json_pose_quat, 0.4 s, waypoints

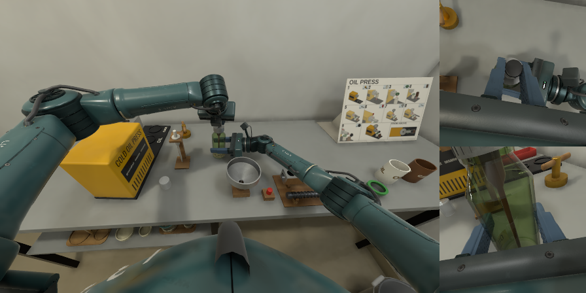R 585 53 61, 11 98 -17, 99 -11 0, 57. L 579 35 188, 62 -1 -78, -3 -100 0, 22. Base. Head 3 43. Camera 111 5 491, 73 4 -68, 6 -100 0
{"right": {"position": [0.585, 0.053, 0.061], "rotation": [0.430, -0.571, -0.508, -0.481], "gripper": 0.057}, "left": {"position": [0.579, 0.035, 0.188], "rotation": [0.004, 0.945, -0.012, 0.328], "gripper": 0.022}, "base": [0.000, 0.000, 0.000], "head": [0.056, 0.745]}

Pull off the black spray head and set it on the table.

{"right": {"position": [0.585, 0.052, 0.051], "rotation": [0.426, -0.574, -0.510, -0.478], "gripper": 0.047}, "left": {"position": [0.577, 0.038, 0.210], "rotation": [0.005, 0.945, -0.016, 0.325], "gripper": 0.000}}
